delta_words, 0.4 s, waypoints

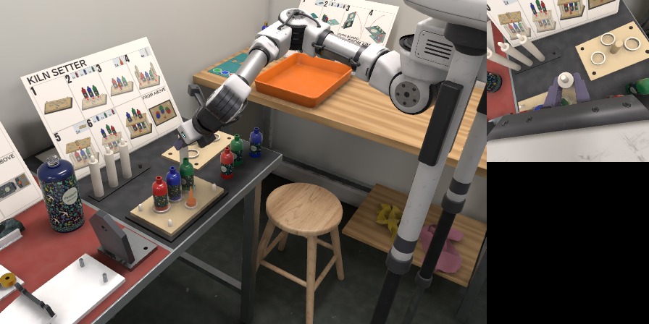R -139 632 1002, -49 74 45, 68 0 73, 23. Camera 1564, 1 57 82, 100 -3 0

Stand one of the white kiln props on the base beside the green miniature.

R right 1 down 4 away 1 close 23
